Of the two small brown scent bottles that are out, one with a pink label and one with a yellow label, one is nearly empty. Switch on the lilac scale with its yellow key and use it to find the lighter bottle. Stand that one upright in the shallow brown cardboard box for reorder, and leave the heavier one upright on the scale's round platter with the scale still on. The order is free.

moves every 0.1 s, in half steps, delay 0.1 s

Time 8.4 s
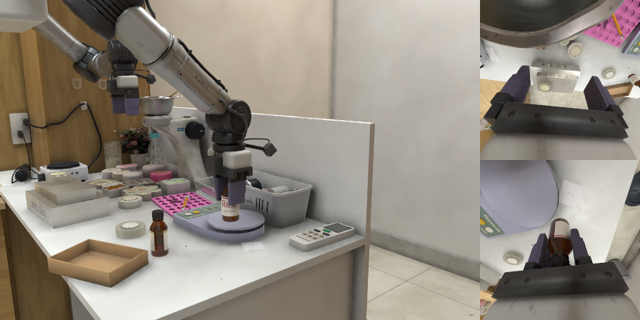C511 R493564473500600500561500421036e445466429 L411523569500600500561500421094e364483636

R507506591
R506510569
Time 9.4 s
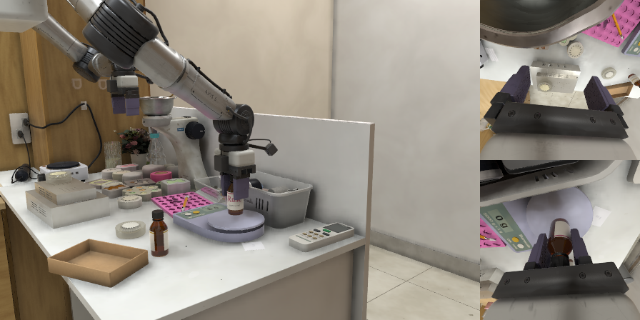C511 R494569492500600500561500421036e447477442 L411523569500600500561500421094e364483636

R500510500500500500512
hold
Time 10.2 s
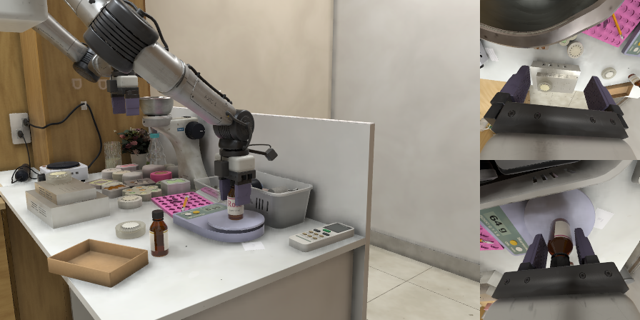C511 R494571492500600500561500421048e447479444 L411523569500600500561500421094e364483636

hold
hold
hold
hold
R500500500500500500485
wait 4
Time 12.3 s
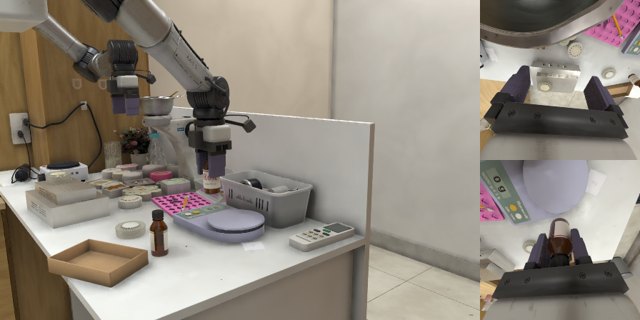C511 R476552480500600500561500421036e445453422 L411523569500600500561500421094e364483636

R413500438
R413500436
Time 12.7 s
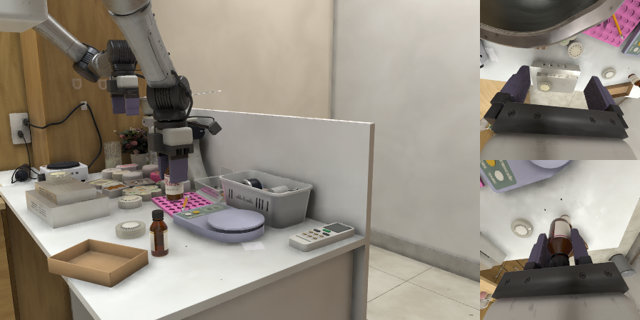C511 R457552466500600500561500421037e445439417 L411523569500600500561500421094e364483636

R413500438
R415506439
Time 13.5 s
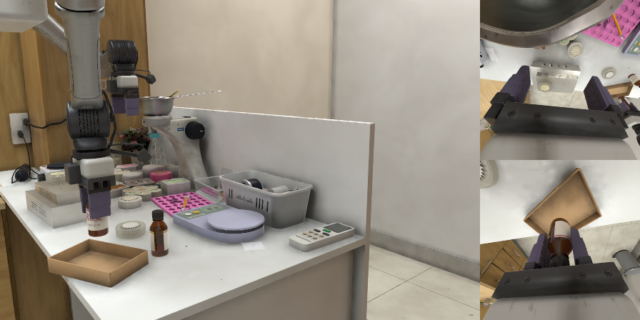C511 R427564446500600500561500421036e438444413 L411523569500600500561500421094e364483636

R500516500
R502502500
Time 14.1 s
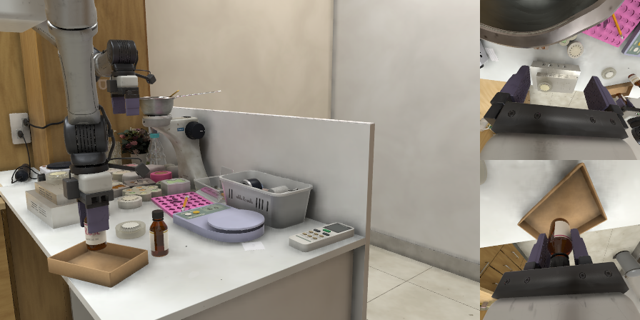C511 R426569445500600500561500421036e435448413 L411523569500600500561500421094e364483636

R500538500
R498542500
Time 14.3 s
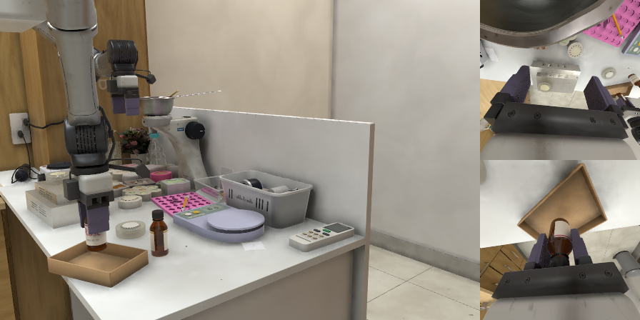C511 R427571445500600500561500421036e434450413 L411523569500600500561500421094e364483636

R500534500
R500522498
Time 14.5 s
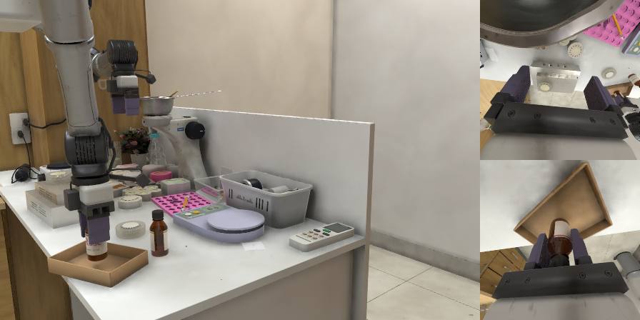C511 R426577445500600500561500421036e431456414 L411523569500600500561500421094e364483636

R500510500500500500512
hold
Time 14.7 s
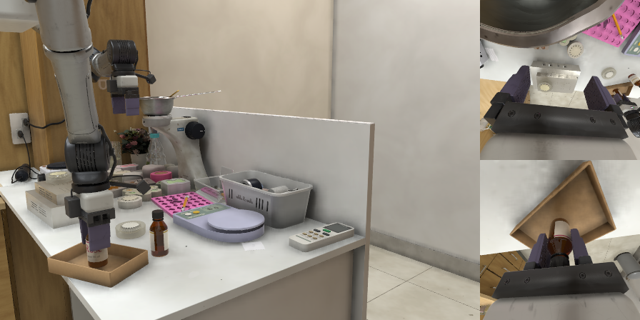C511 R426579445500600500561500421036e431457414 L411523569500600500561500421094e364483636

hold
hold
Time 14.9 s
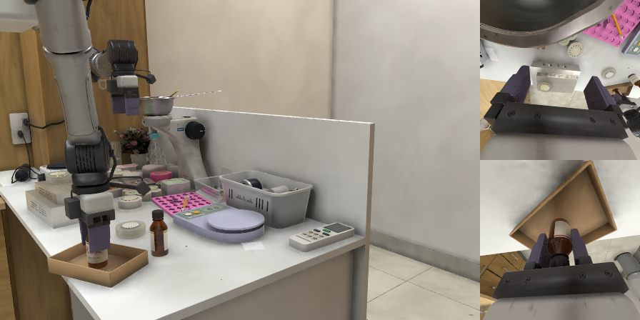C511 R426579445500600500561500421036e431457414 L411523569500600500561500421094e364483636

hold
hold
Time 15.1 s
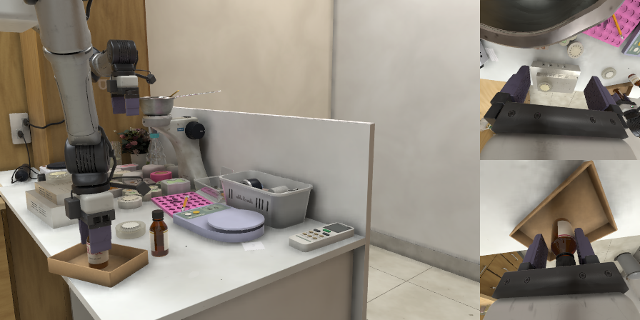C511 R426579445500600500561500421048e431457414 L411523569500600500561500421094e364483636

R500496498500500500515
R500476500
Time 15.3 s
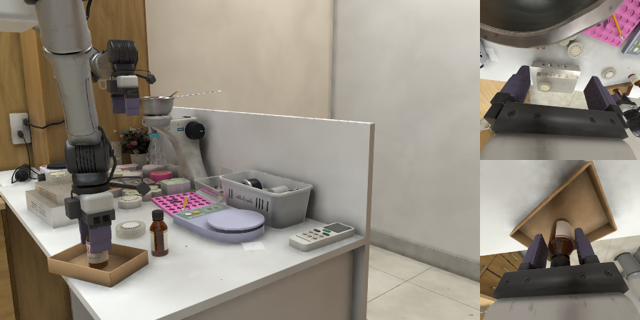C511 R426579445500600500561500421053e431457414 L411523569500600500561500421094e364483636

R502452500
R511430506
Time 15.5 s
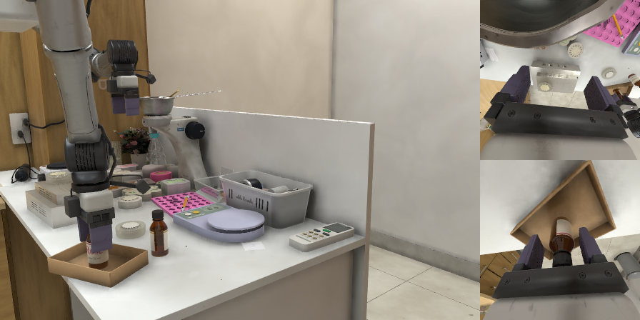C511 R426576445500600500561500421064e432455414 L411523569500600500561500421094e364483636

R525422516
R551446529
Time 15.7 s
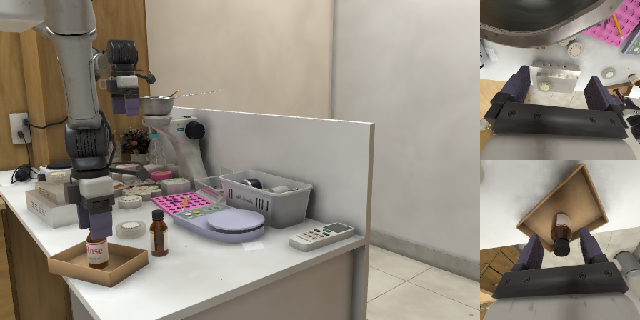C511 R428567446500600500561500421063e438444413 L411523569500600500561500421094e364483636

R572480544
R583496552
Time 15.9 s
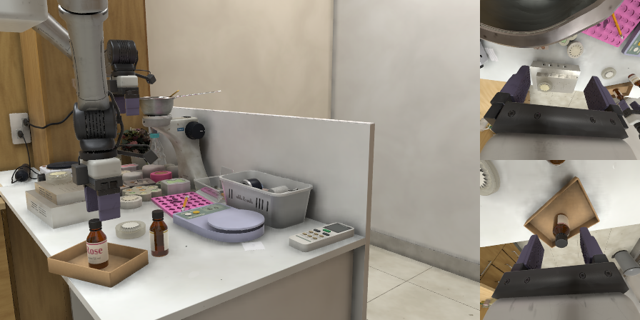C511 R432562448500600500561500421063e440442414 L411523569500600500561500421094e364483636

R581498550
R567500539
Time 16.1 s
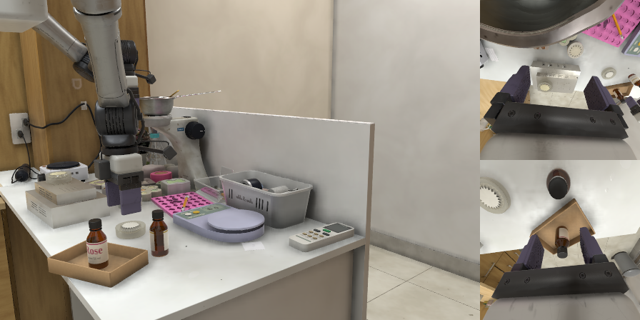C511 R442562454500600500561500421063e441443416 L411523569500600500561500421094e364483636

R549500529
R527500518
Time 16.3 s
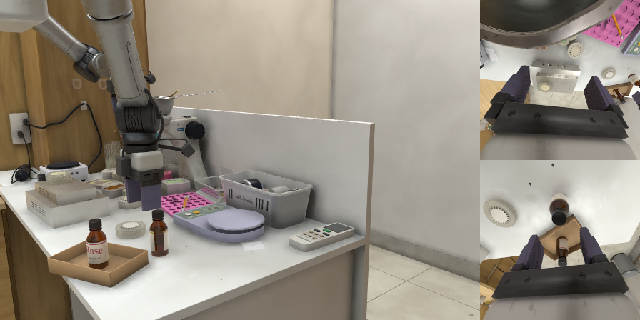C511 R451562459499600500561500421063e442446417 L411523569500600500561500421094e364483636

R514500509
hold
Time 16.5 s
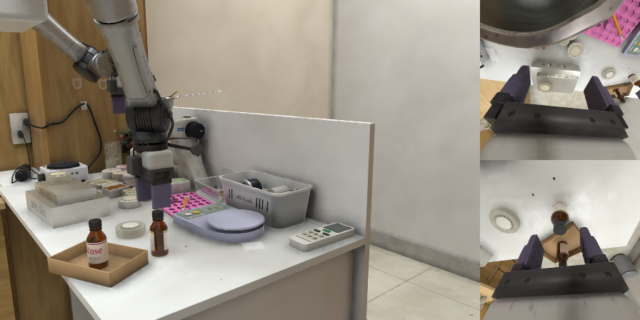C511 R453562461499600500561500421063e442447418 L411523569500600500561500421094e364483636

hold
hold
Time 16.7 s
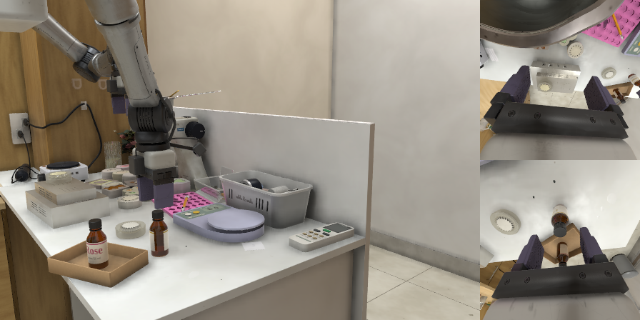C511 R454562461499600500561500421063e442447418 L411523569500600500561500421094e364483636

R502520500
R503542503
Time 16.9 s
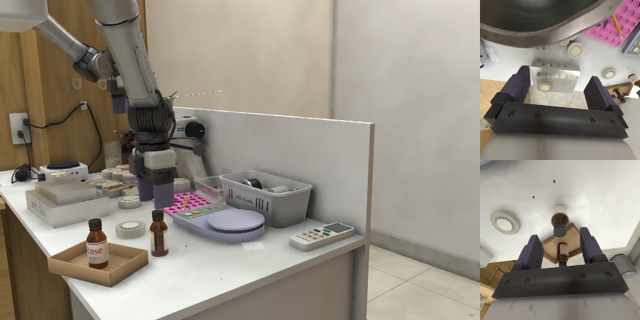C511 R454562461500600500561500421063e442449418 L411523569500600500561500421094e364483636

R502562502
R502572500500500500486
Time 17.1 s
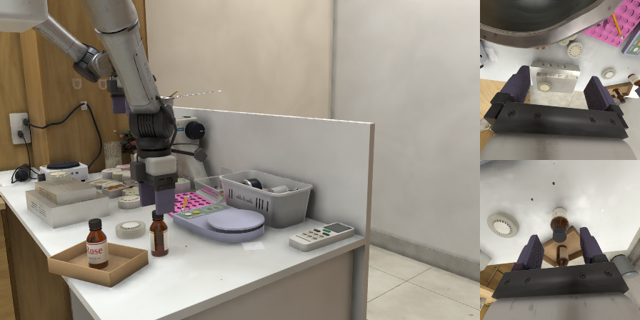C511 R454568461499600500561500421063e440455419 L411523569500600500561500421094e364483636

R502560500
R500540500
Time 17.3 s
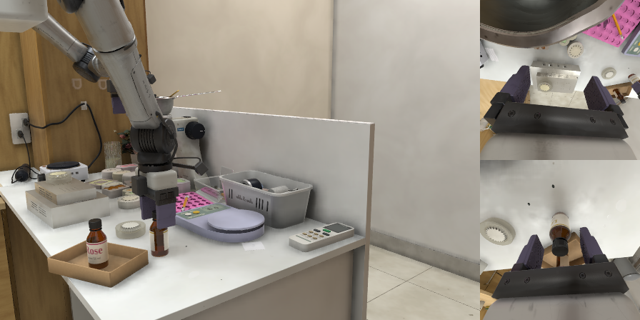C511 R454576461499600500561501421063e438462421 L411523569500600500561500421094e364483636

R502518500
hold
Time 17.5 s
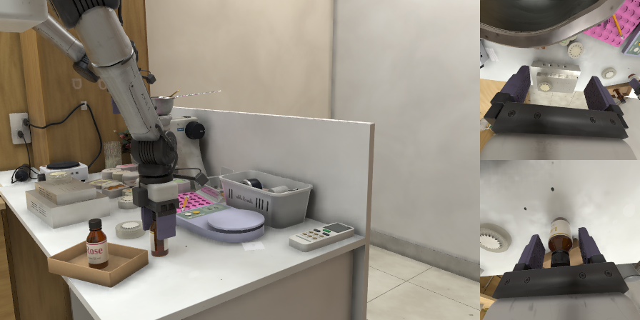C511 R454579461499600500561501421055e437463421 L411523569500600500561500421094e364483636

hold
R500500498500500500484
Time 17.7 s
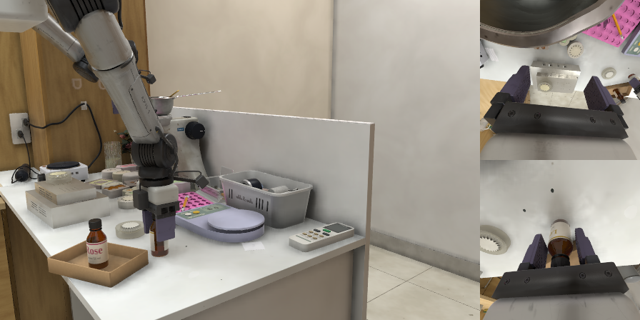C511 R454580461499600500561501421049e437464422 L411523569500600500561500421094e364483636

hold
hold
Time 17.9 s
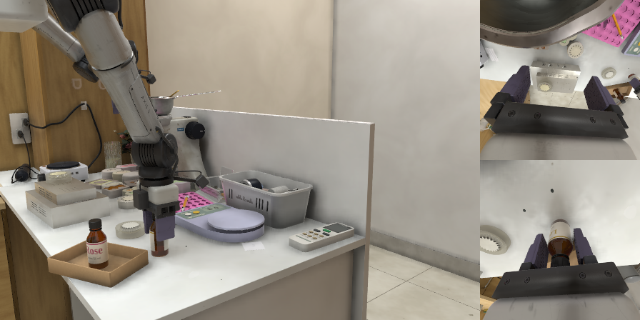C511 R454580461499600500561501421041e437464422 L411523569500600500561500421094e364483636

hold
R500496500
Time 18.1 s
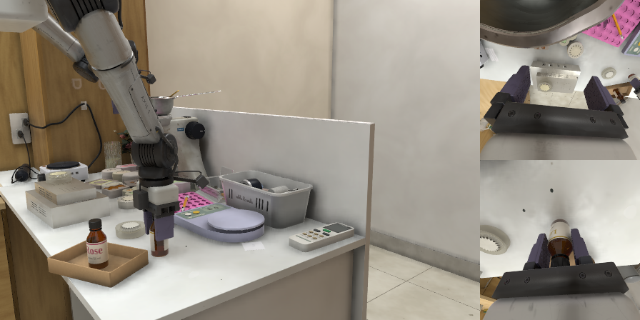C511 R454580461499600500561500421038e437464422 L411523569500600500561500421094e364483636

R503472503
R510446508
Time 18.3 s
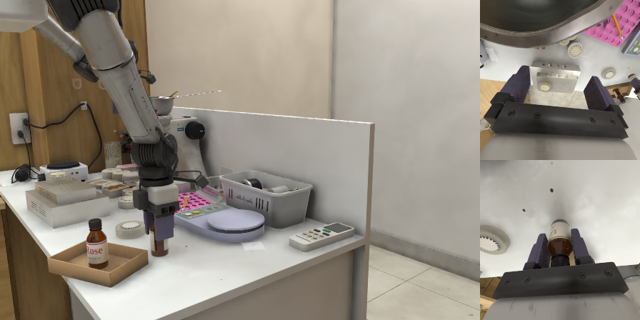C511 R454579461499600500561501421038e437464421 L411523569500600500561500421094e364483636

R533434526
R554436544500500500500
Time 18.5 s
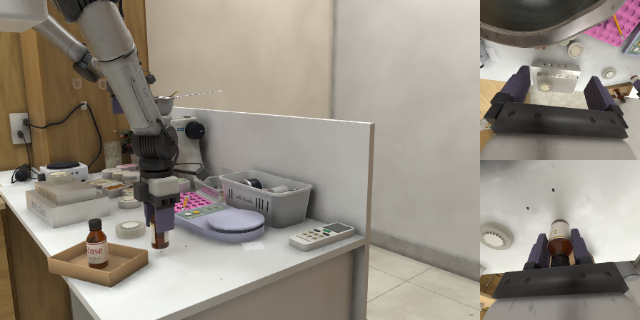C511 R455574462500600500561500421038e439459420 L411523569500600500561500421094e364483636

R571456560
R580480564
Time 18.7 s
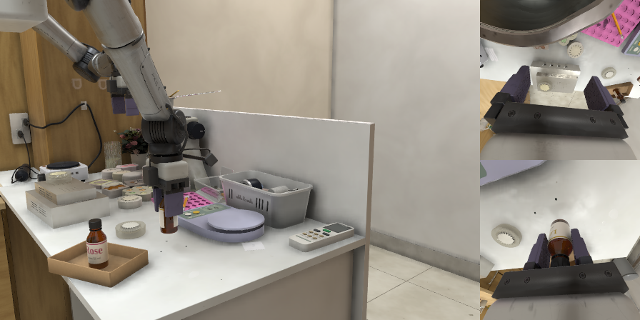C511 R461567466500600500561500421038e442456421 L411523569500600500561500421094e364483636

R584496567e519544543
R585500569
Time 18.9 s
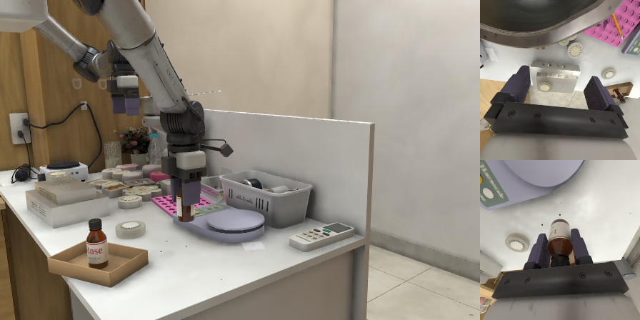C511 R472564475499600500561500421037e445461426 L411523569500600500561500421094e364483636

R583502569
R578504564
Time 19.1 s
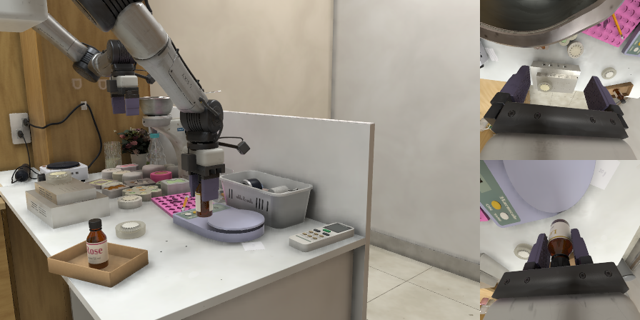C511 R480564481499600500561501421037e446464429 L411523569500600500561500421094e364483636

R561508548
R540512531
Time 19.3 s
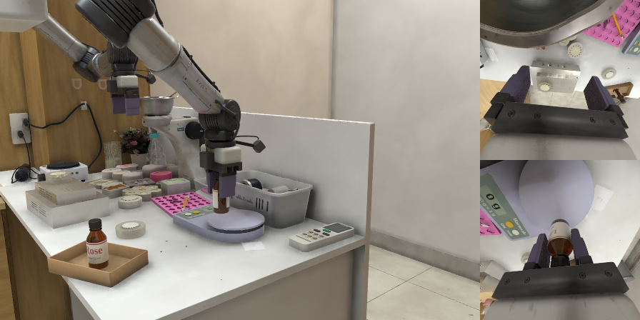C511 R490565489499600500561501421038e449472439 L411523569500600500561500421094e364483636

R519510514
hold
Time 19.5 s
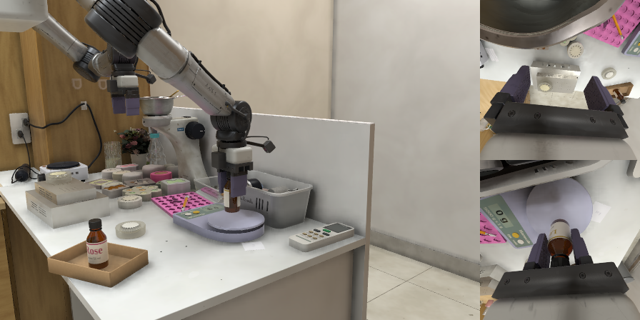C511 R494566492499600500561501421038e450474442 L411523569500600500561500421094e364483636

hold
hold
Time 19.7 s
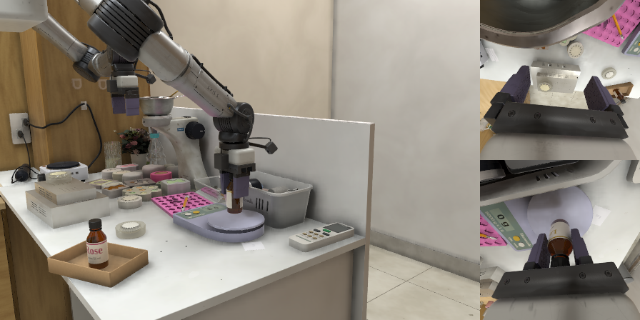C511 R494567492499600500561500421038e450474442 L411523569500600500561500421094e364483636

R500514500
R500526500
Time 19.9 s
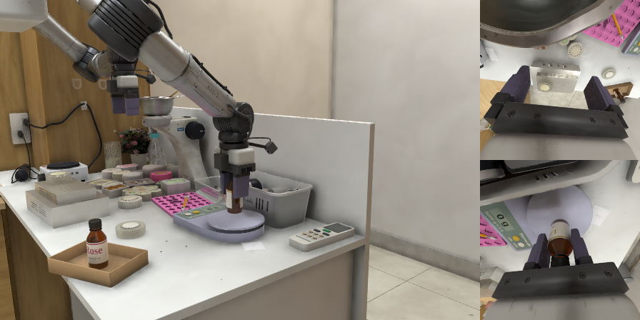C511 R494567492500600500561500421038e450474442 L411523569500600500561500421094e364483636

R498520502
R500508500500500500511
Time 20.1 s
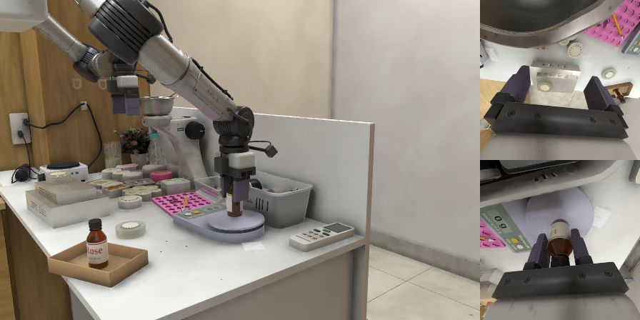C511 R494570492499600500561501421038e449476443 L411523569500600500561500421094e364483636

hold
hold
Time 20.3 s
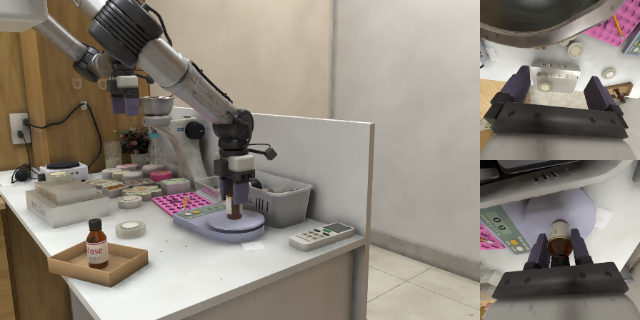C511 R494571492499600500561500421038e449476444 L411523569500600500561500421094e364483636

R500500502
hold
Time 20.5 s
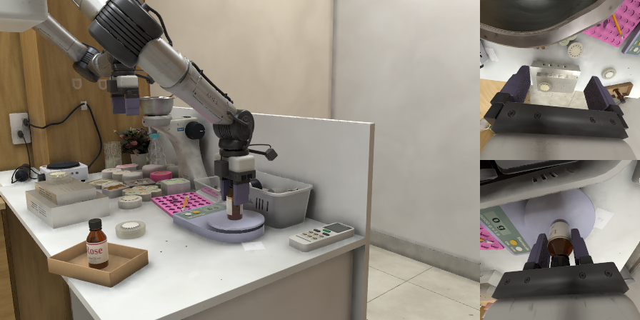C511 R494571492499600500561501421042e449476444 L411523569500600500561500421094e364483636

hold
R500496500500500500515
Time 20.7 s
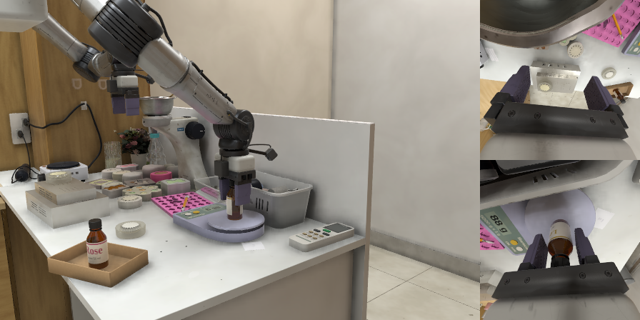C511 R494571492499600500561500421049e449476444 L411523569500600500561500421094e364483636

R500476500
R500448498
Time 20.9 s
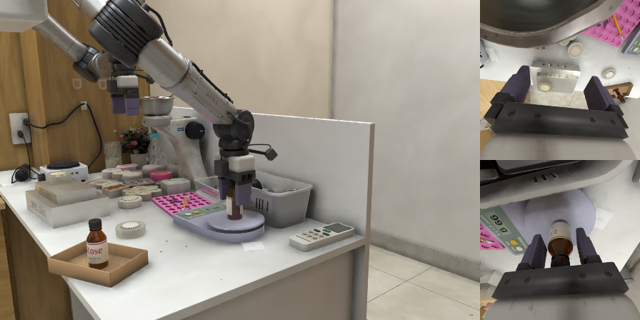C511 R494570492499600500561501421057e449476444 L411523569500600500561500421094e364483636

R501422496
R498406498500500500530
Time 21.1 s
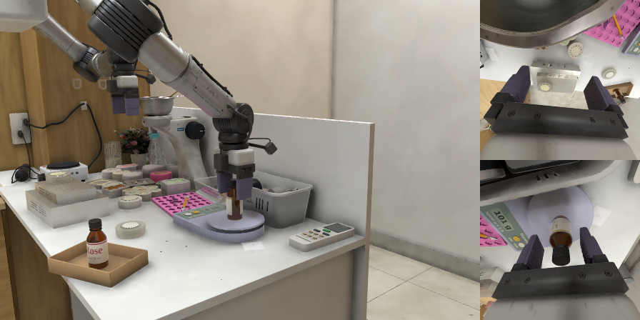C511 R494563492500600500561500421064e450470439 L411523569500600500561500421094e364483636

R488406491
R476414480
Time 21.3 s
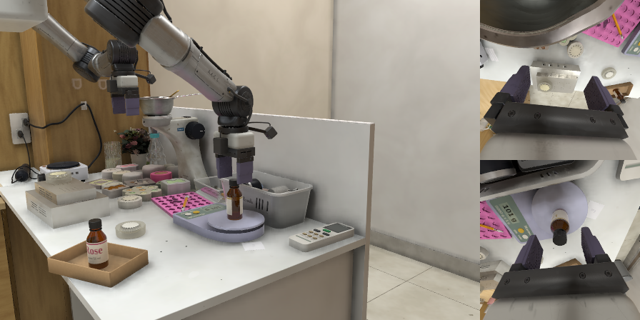C511 R494555492500600500561500421072e451467436 L411523569500600500561500421094e364483636

R472436478
R476460480
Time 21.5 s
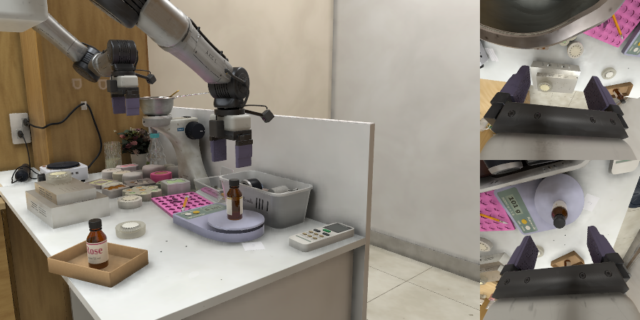C511 R492545490500600500561500421090e451459431 L411523569500600500561500421094e364483636

R486482491
hold
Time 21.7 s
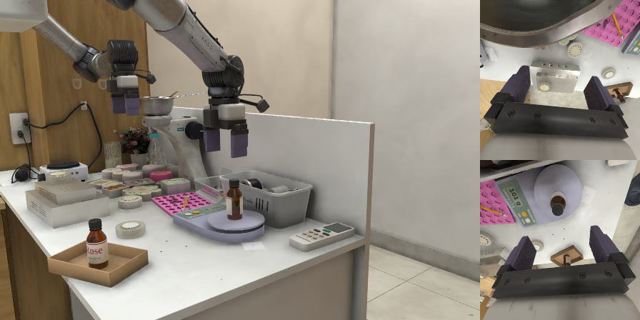C511 R489540488500600500561500421094e451453428 L411523569500600500561500421094e364483636

hold
hold
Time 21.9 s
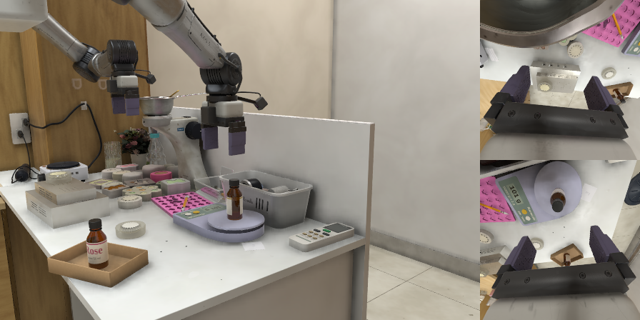C511 R488539487500600500561500421094e451452427 L411523569500600500561500421094e364483636

hold
hold
